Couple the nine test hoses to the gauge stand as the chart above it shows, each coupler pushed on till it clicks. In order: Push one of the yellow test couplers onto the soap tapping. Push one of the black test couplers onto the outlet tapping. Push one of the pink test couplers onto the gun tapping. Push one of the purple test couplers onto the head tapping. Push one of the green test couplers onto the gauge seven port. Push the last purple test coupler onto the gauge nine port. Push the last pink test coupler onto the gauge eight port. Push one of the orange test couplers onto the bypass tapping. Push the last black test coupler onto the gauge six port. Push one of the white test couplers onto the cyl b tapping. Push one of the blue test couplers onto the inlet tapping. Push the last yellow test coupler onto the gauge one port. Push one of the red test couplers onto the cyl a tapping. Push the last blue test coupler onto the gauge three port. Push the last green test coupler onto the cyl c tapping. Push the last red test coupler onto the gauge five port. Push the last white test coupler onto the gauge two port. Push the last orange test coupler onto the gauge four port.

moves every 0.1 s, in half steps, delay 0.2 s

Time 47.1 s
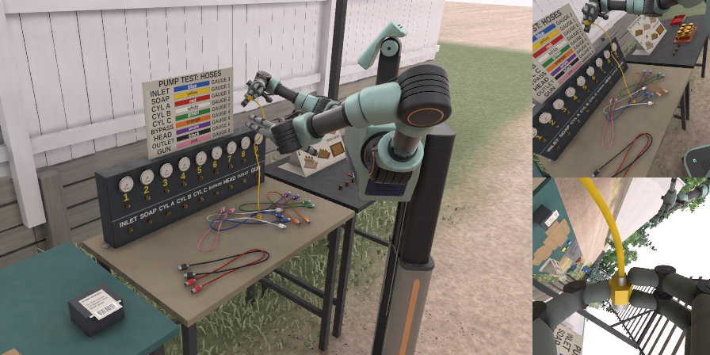C524 R490611688480509402562424481013t500483629i512514631m488514631e570629713 L517603555498534594591540488126t500602626i512397629m488397629e581549464

hold
hold
hold
R502496496
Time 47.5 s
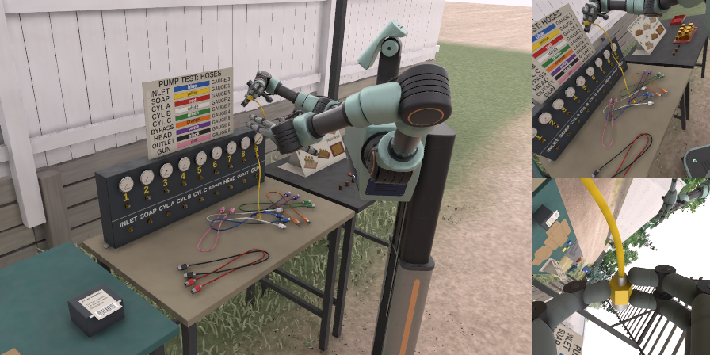C524 R490611688480509402562424481013t500483629i512514631m488514631e571629713 L518603555498534594591540488126t500602626i512397629m488397629e581549464

hold
hold
hold
hold
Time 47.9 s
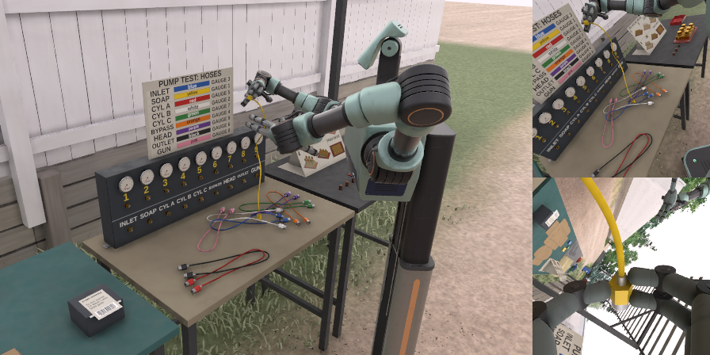C524 R490611688480509402562424481013t500483629i512514631m488514631e570629713 L518603555498534594591540488126t500602626i512397629m488397629e581549464

hold
hold
R508476481501496507500
R512450460504490518500
R516416436504486530500
